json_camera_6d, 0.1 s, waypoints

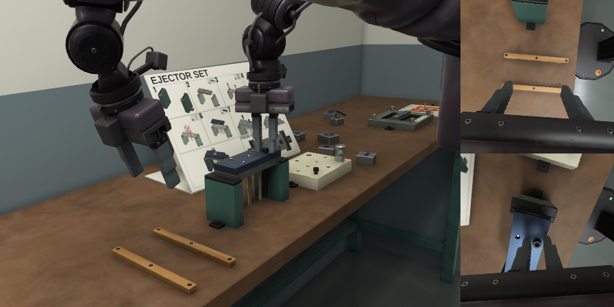R 73 -15 892, 4 96 28, 93 7 -37, 19. L -117 29 656, 25 82 52, 76 16 -63, 75. Base. Camera 375, -4 -96 -29
{"right": {"position": [0.073, -0.015, 0.892], "rotation": [0.370, -0.277, 0.887, 0.928, 0.069, -0.365], "gripper": 0.019}, "left": {"position": [-0.117, 0.029, 0.656], "rotation": [0.599, -0.550, 0.582, 0.761, 0.162, -0.629], "gripper": 0.075}, "base": [0.000, 0.000, 0.000]}

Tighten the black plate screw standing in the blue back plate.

{"right": {"position": [0.072, -0.015, 0.892], "rotation": [-0.101, -0.275, 0.956, 0.994, -0.062, 0.087], "gripper": 0.019}, "left": {"position": [-0.118, 0.029, 0.655], "rotation": [0.600, -0.545, 0.585, 0.760, 0.159, -0.631], "gripper": 0.075}, "base": [0.000, 0.000, 0.000]}
